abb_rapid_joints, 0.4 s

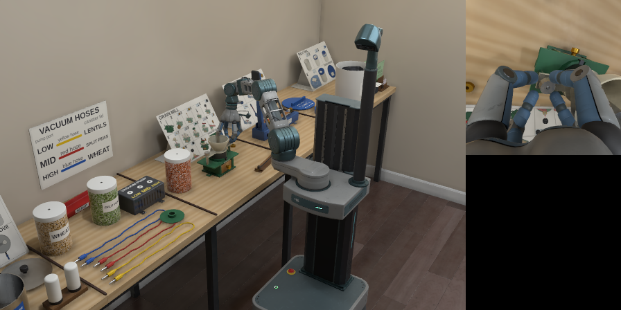R joints 93 25 40 73 -34 74 -57, -79 -574 140, 22 7 -97, 86 -49 16, 36, tips 0 -25 158, 26 0 158, 0 30 158, -25 0 157. Torso joints 580. Base. Camera 1881 920 1280, -71 -54 -45, -60 80 -1
MoveAbsJ [93.4,25.4,40.1,73.1,-34.0,73.6,-57.3], vmax, fine, tool0;
g_MoveTo 35.7;
Set_thumb [0.0,-24.8,157.5];
Set_index [26.3,0.0,157.7];
Set_middle [0.0,29.9,157.6];
Set_ring [-25.2,0.0,157.3];
Set_torso [579.9];
Set_base [0.0,0.0,0.0];

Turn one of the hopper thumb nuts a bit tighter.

MoveAbsJ [90.4,30.5,35.2,81.3,-30.4,66.3,-42.2], vmax, fine, tool0;
g_MoveTo 28.1;
Set_thumb [0.0,-16.7,157.6];
Set_index [26.8,0.0,157.9];
Set_middle [0.0,29.7,157.2];
Set_ring [-17.5,0.0,157.3];
